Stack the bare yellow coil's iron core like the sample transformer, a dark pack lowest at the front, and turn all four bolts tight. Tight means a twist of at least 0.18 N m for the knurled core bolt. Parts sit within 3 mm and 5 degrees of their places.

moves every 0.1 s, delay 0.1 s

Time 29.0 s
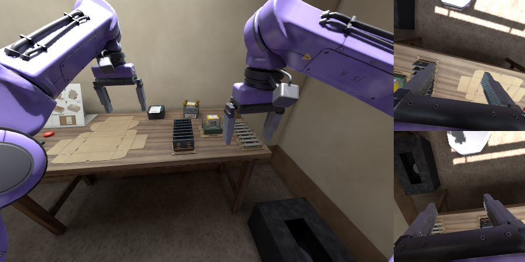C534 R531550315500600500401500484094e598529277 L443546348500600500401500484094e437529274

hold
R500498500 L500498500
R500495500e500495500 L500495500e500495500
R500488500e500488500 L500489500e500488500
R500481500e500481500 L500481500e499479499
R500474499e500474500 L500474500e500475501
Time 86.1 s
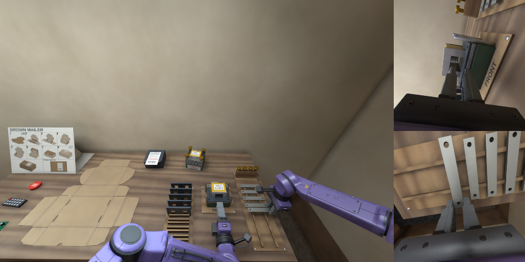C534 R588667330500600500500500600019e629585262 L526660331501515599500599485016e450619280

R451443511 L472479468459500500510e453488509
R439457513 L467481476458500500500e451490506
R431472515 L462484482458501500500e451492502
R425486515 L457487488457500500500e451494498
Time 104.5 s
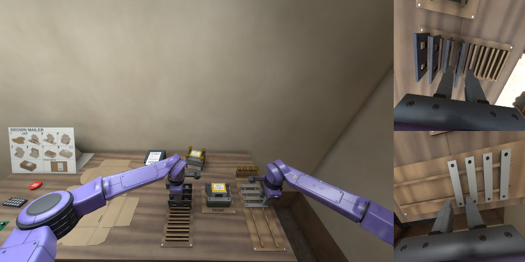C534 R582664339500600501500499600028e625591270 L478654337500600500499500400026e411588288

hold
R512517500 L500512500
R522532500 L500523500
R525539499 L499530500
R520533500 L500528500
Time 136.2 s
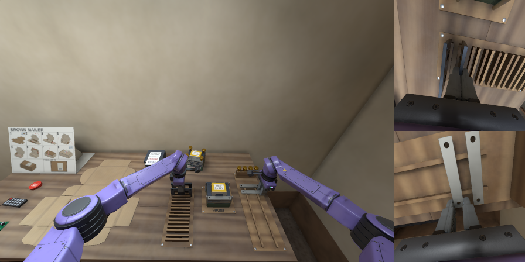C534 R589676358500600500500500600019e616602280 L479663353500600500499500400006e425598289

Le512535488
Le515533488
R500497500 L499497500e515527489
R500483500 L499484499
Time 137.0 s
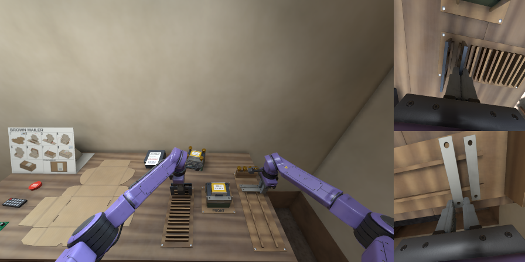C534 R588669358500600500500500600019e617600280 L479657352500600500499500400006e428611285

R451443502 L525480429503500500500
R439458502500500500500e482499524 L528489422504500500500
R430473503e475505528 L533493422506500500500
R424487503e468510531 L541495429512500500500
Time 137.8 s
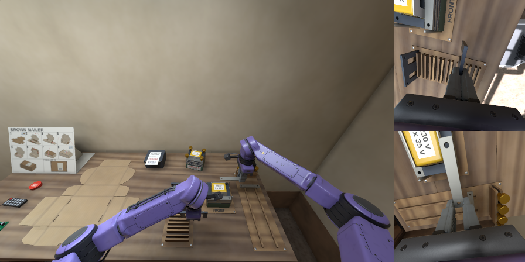C534 R554649359501600500500500600019e606599294 L499648316499598521500521402006e423619280

R466501501 L556499488540501498500
R480500501 L547500497542501498500
L539501503543501498500e531499502
L531504508544501499500e528499501
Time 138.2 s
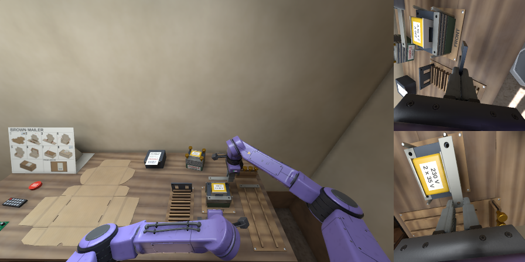C534 R541649360501600500500500600019e598600299 L517649311500579561500561421006e436619281

L525507512544501499500e527501499
R499499500 L519511516544501500500e523507494
L514514518543501500500e522510491
L509515518539501500500e520511490
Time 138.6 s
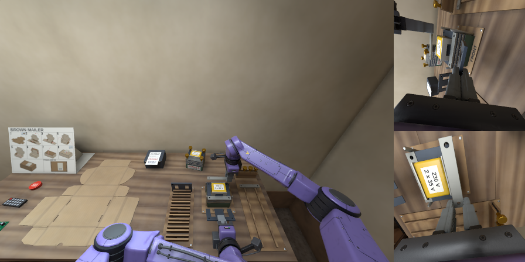C534 R540649360500600500500500600019e597600299 L524651314500550587500587450006e442619281

L505515515534501500500
L503511511526501500500
L501508508518501500500
hold
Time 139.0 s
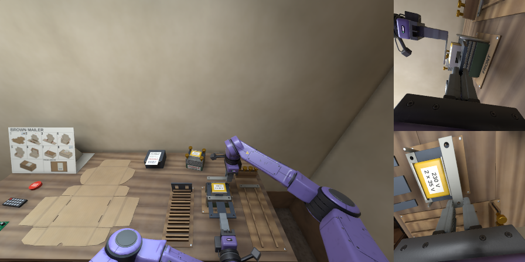C534 R540649360500600500500500600019e597600299 L527655319501512599500599488006e448622278

L500502502505500500500
hold
hold
hold
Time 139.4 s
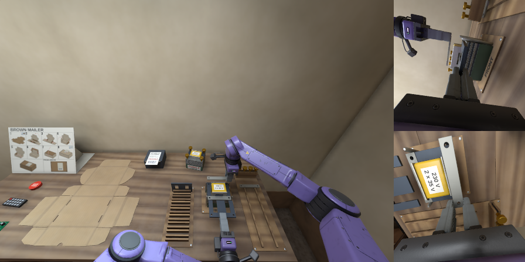C534 R540649360500600500500500600019e597600299 L527656320501507600500600493006e449623278

R500500499 L499500501501500500500
R500504499 L499502505502500500500
R500509499 L498504510504500500500
R500514499 L499504517504500500500
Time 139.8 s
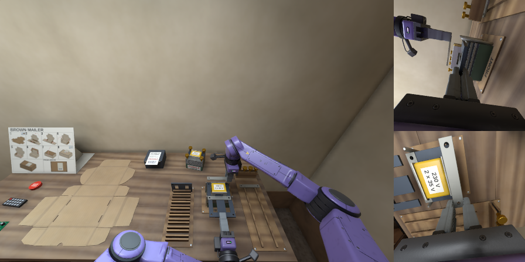C534 R540650360500600500500500600019e597601299 L527657321501505600500600495006e449623278

R500517499 L499503523
R500519498 L500502530503500500500
R500519497 L500501535
R499517498 L500501535
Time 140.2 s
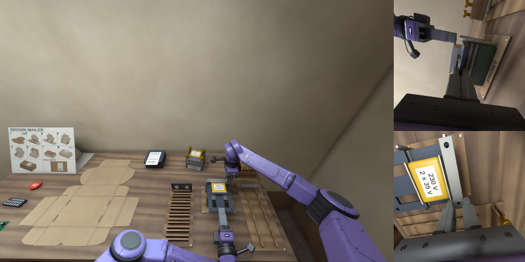C534 R540655360500600500501500600019e597602298 L527658327501502600500600498006e450622278

R500514498 L500501531
R500510499 L500500522
R500506499501500500510 L500500513500500500510
R499503499500500500508
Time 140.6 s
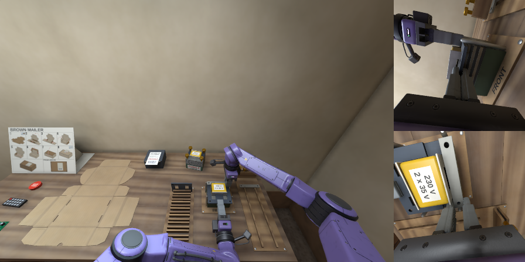C534 R541659359500600500500500600026e597605297 L527658337501502600500600498016e451621278

L499500502500500500500
hold
R501499500 L499501499
R504492500 L500501491e498504498
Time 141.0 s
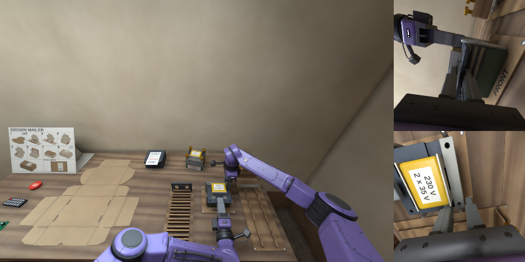C534 R540660359500600500500500600027e597605298 L527658338501502600500600498016e451621279

R511484500 L500501483499500500500e497505497
R528481500 L500499480
R547484500 L500497483
R561495504e530492479 L500494489
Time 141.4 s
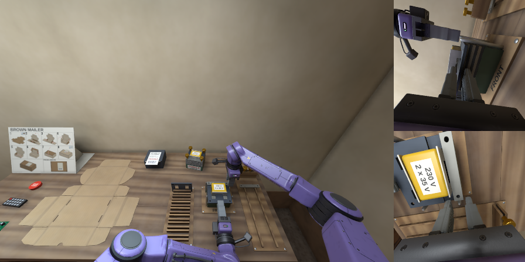C534 R546655360500600500500500600027e601602296 L527658333501503600500600497016e450622278

R569506508 L500492497
R570516512 L500493506
R568522516 L500496514
R561522516 L500499517
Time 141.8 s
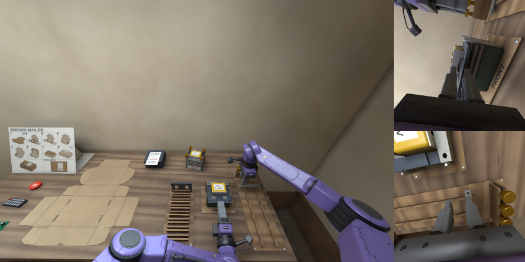C534 R564657362500600500500500600027e607601291 L527657332501503600500600497016e449622279

R552520514 L500500517
R540515511 L499500514
R528511507 L499500510
hold
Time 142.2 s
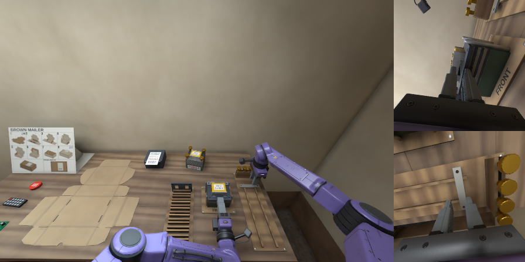C534 R579663366500600500500500600027e610600289 L527656337501502600500600498016e450621279

R508503502 L499500505
hold
L500500502
hold
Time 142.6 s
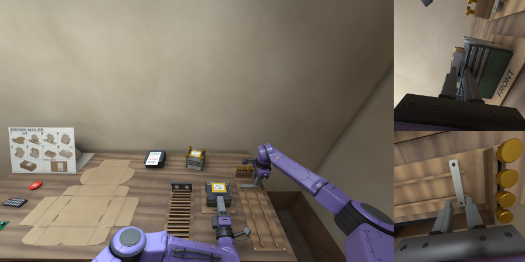C534 R582664367500600500500500600027e610600289 L527656339501503600500600497016e450621280

hold
hold
hold
R499501501
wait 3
R512517501e499508497
R522532501500500501500e499513495
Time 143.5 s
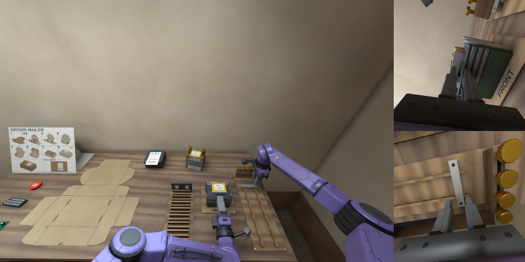C534 R582664367500600500500500600027e610600289 L527656339501503600500600497016e450621279

R525539501
R519534501
R511521500
R505511500
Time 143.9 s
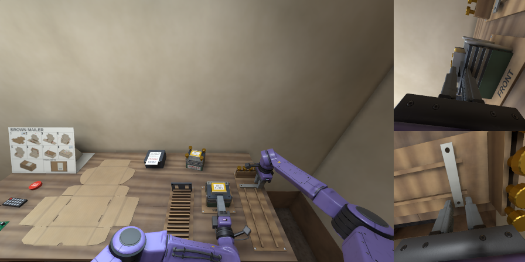C534 R589675367499600500500500600027e609604288 L527656339501503600500600497016e450620279

hold
R500501500500500500473
hold
hold
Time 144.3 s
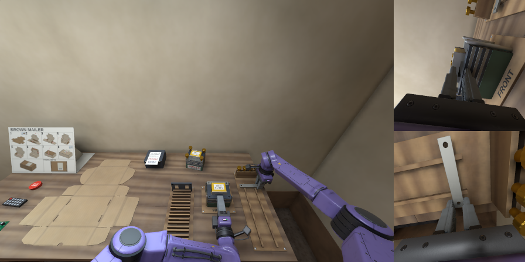C534 R589676367499600500500500600019e609605288 L527656339501503600500600497016e450620279

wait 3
R499483499 L499497487494500500500
R497465498 L497494473487500500500
R488445491 L490492460476500500500e474496506
R476435482 L482492456466500500500e466495506
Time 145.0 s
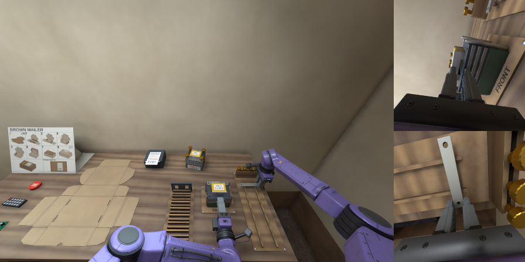C534 R588669366499600500500500600019e611601286 L526655333501513599500599487016e447620280

R462435473 L474493460459500500500e459495505
R450443467 L468494467456500500510e457495504
R439459464 L462494476454500501500e455496501
R431475462 L457494484454500501500
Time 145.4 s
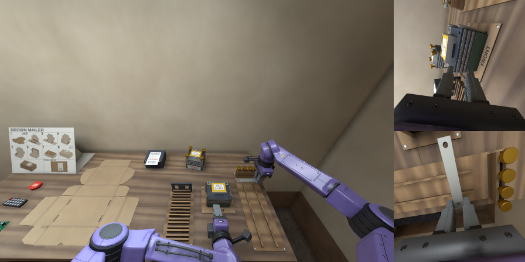C534 R578653360500600501500499600019e615597285 L519654324500547588500588453026e438619282

R426488460e491508508 L452494491454500501500
R423496460e487512511 L448494497454500500500
R427499463e483515514 L447494512457500500500
R436501467500500500500e481514515 L448495529460500500500
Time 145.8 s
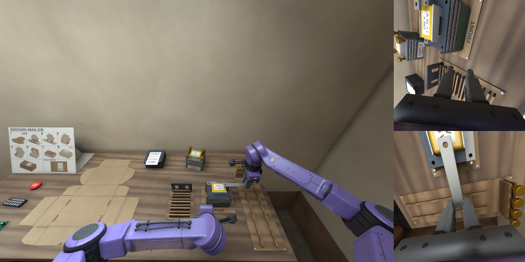C534 R554648347500600500500500600019e613598287 L504652321500585553499553415026e421617281

R450501475 L452498549466500500500
R465501482 L457501564471500499500
R479501490 L460503573475500499500e513480514
R490500495 L463503576478500499500e524476518
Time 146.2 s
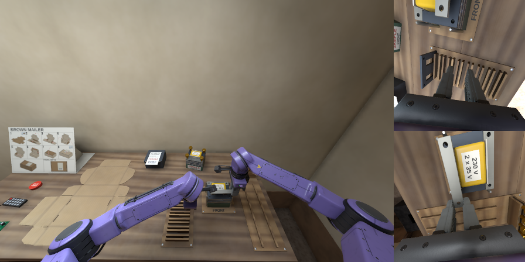C534 R542649341500600500500500600019e608601290 L490653337499597522499522403026e419612283

L466502570481500499500e533473520
L471502560484500499500
L478501545489500500500
L485501531493500500500
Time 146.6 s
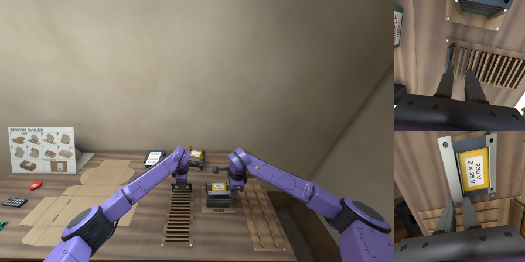C534 R540649340500600500500500600019e608601290 L481653355500600505499505400026e427606287

L491500517
hold
hold
hold
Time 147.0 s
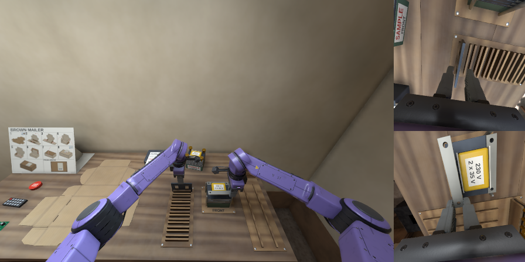C534 R540649340500600500500500600019e608601290 L478654361500600500499500400026e433601290

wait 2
R500505499500501501500
R500510499 L500500500
R500514499
R500515500
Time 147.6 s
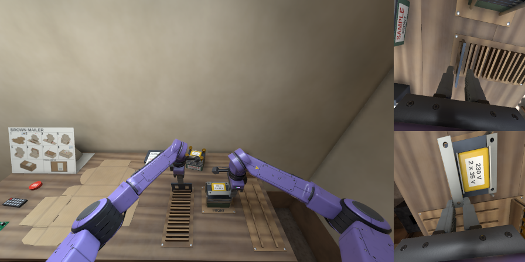C534 R540651340500600500501500600019e608602290 L478654361500600501499501400026e433601290

R500515501
R500514501 L500502500
R500514501 L500512500
R500512501 L500524499
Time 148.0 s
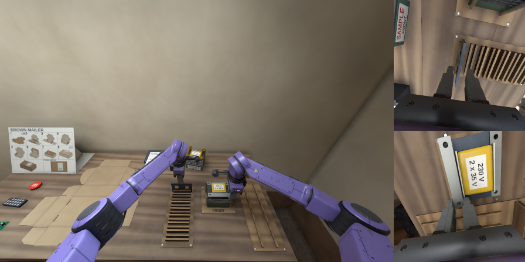C534 R540655340499600500501500600019e608604289 L478654361500600501499501400026e434601290

R500509500 L500529499
R500506501 L500528499
L499519500
hold
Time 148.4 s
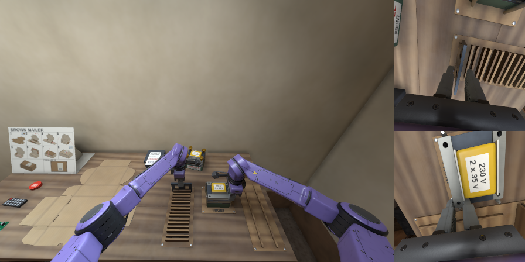C534 R541658340499600500501500600019e607605289 L478661361500600500499500400026e435604289

L500504500500500500500
R499501500500500500510 L500501500500500500474
R499501500500500500508
L500500500
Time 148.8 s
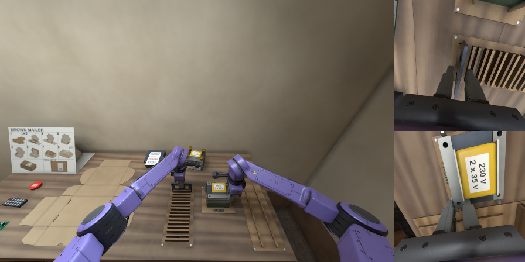C534 R541658341499600500501500600029e607605289 L478663361500600500499500400006e436605289

hold
hold
R500500499
hold
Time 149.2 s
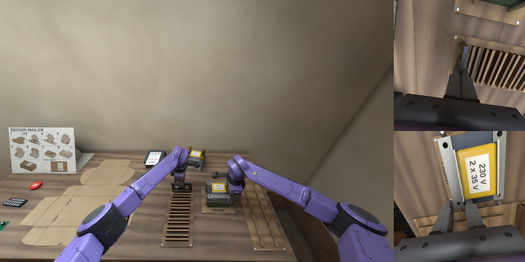C534 R540658340499600500501500600027e607605289 L478663361500600500499500400006e436605289

hold
R500500500
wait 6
R501494500 L500480500
R501487500 L500459499499499499500
R502477500 L502440496497495497500
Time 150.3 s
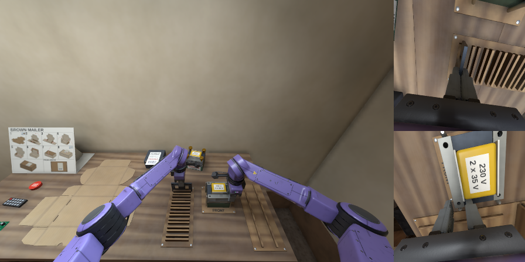C534 R541657340499600500501500600027e608604289 L478660361500600500499500400006e435603289

R503468499e503490502 L504432490493490493500e489475507
R503463499 L507442482488483488500
R503460499500500500520 L510456476483476483500
R498460499500500501500 L512471473479472480500
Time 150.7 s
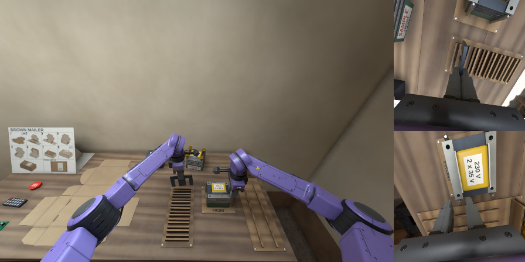C534 R541647341499600500501500600028e608601290 L480642357510599492512491401006e431598291

R492461500500500502500 L513481472478470479500
R482468499500500505500 L513487473477469478500
R472476499500500507500 L513490475477468478500e480526487
R464486499500500509500 L513493478477468478500e478527485
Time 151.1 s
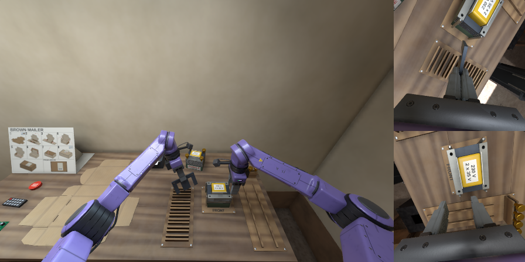C534 R538637340496600501501499600047e608597292 L484638349536591478537464414006e426604288

R459492499500500510500 L513495481477469478500e476527483
R457497500500500511500 L514498484477469478500e476529480
R457498500500500511500 L514500486478469478500e476531477
R457500499500500511500 L514502488478469478500e476532474
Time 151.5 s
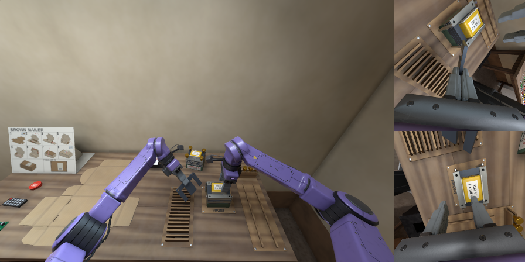C534 R527635340487599501501500600047e604600295 L488637344559576474549441436006e421609284

R456499499500500511500 L514504490478468477500e476533470
R456500499500500511500 L514505491477468477500e477533467
R456499499500500511500 L513506493477469477500e478532466
R460499499500500511500 L511506494479472479500e480527467
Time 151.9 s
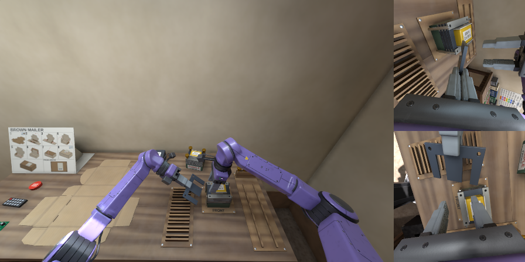C534 R514635340476597500501500600047e597604298 L492639342581555483549419468006e414619276

R466499499500500509500 L509505495482475482500e482522471
R475499499501500507500 L507503497487481486500e485515477
R483499500501500505500 L505502498491487490500e489509484
R490500499 L503501498
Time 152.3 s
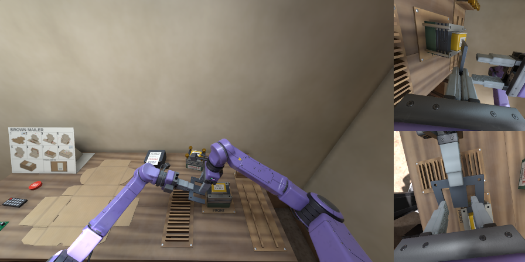C534 R504635340467594500501500600047e591609299 L495640340593537497537407496006e408627266

L502500499497496497500
hold
hold
L500499500500500499500
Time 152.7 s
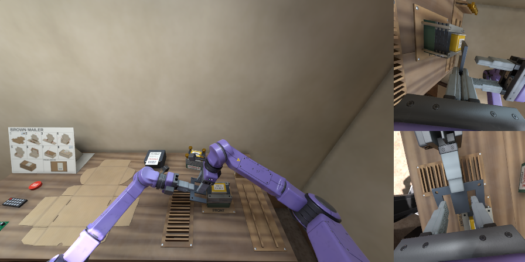C534 R503635340466594501501500600047e590610299 L495640340594535500535406500006e407628265

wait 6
R500499499
hold
hold
R497508500
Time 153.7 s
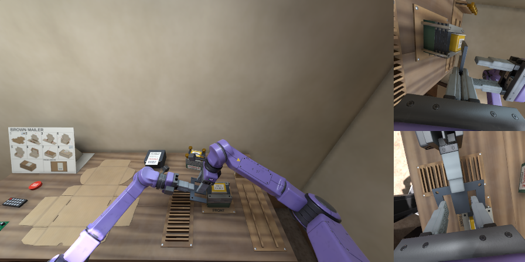C534 R502635340466594501501500600047e590610299 L495640340594534499534406500006e407628265

R495517501500499501500
R493523501e494514495
R493523501
R494516500
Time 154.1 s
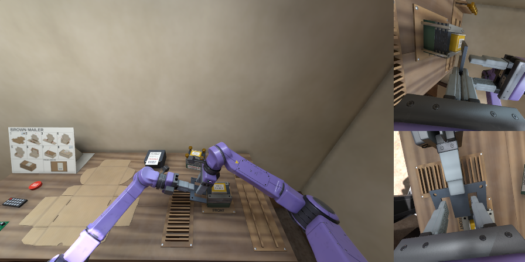C534 R501640340465594500500500600047e589613298 L495640340594534499534406500006e407628265

hold
R498504499 L500499499
R500501499500500500460
R500500499500500500460
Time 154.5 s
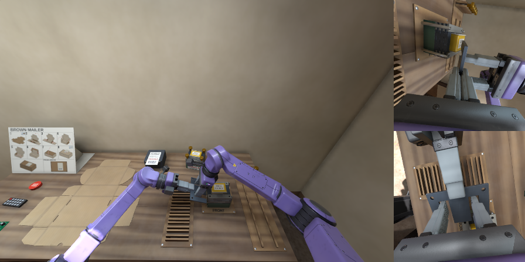C534 R500643340465594500500500600046e588614298 L495641340594534499534406500006e407628265

R500500500500500500463
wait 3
L500500499500500500516
hold
hold
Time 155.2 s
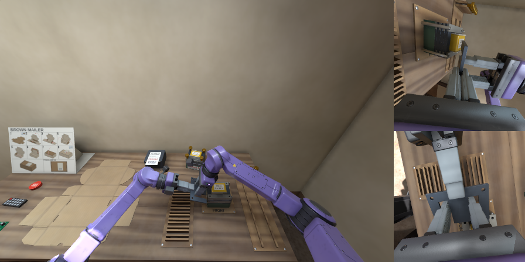C534 R500643340465594500500500600038e588614298 L495641340594534499534406500007e407628265

hold
L500500500
R500498499
L495498500
L485494500e486492499
R502499503500504500500 L470489504e476482501
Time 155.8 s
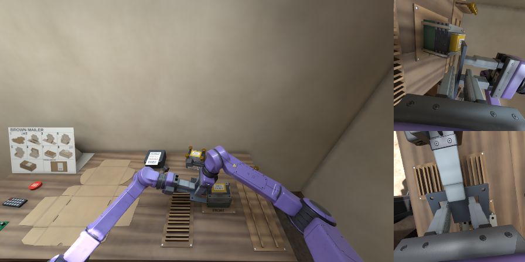C534 R500643340465594500500500600038e588614298 L495640340594534499534406500022e406627265

R506498509498511498500 L455483511e468469505
R510498517496521496500 L447480517500500500540e469465508
R515497525494530495500 L447480521500500500540e476468508
R519498531493537494500 L455483518500500500540
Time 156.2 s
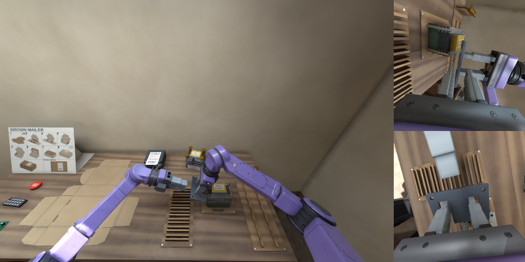C534 R502643343467594502512502599038e588613299 L483636343594534500534406500051e398618267

R522497534493540493500 L467487514500500500532
R523497535493542492500 L479492508
R523497535493542492500
R524499534493543492500
